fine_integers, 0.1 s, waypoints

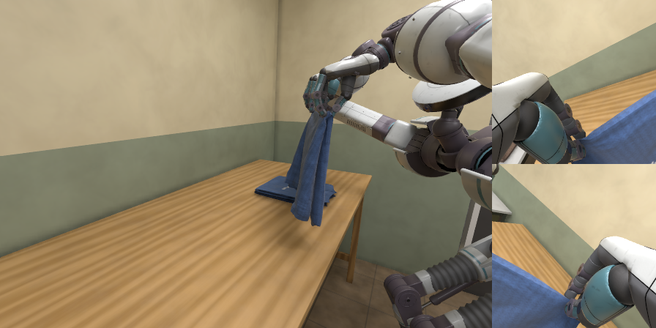R 571 -107 436, 29 0 -96, 96 1 29, 0, tips 21 48 153, 30 66 155, 6 63 153. L 581 106 432, 29 0 -96, -96 2 -29, 1, tips 21 -38 154, 31 -58 153, 5 -61 154. Base. Camera 733 827 454, 9 -97 -24, -100 -10 0
57079,-10698,43563,20536,20729,3064,0,2118,4783,15269,2959,6609,15505,586,6321,15306,58054,10620,43240,-20431,20758,-3013,86,2091,-3785,15411,3123,-5760,15319,530,-6062,15364,0,0,0

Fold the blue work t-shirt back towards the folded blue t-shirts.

56884,-10733,43686,20527,20717,3088,0,2416,6989,14370,2868,4927,14740,663,5814,15030,57942,10636,43400,-20490,20619,-3018,10,2441,-6743,14412,2819,-4509,14746,626,-5390,15042,-2671,-122,-1172
